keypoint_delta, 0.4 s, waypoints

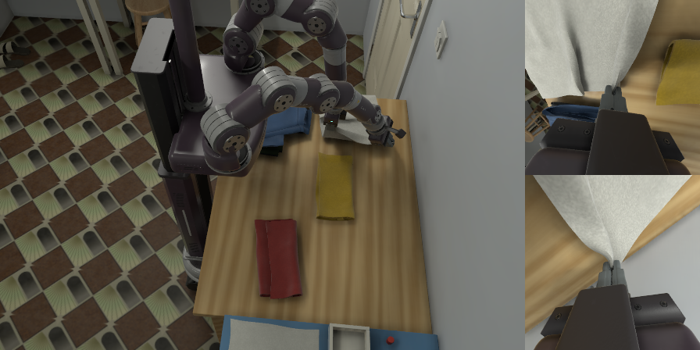R 441 1275 1013, 50 85 15, 36 -37 86, 6. L 240 1269 1083, 5 99 14, -27 15 -95, 4. Base. Camera 2140, -1 83 57, 100 1 0

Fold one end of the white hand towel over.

R490455495489506489503501490 L501462534512499511519498498 B500500500
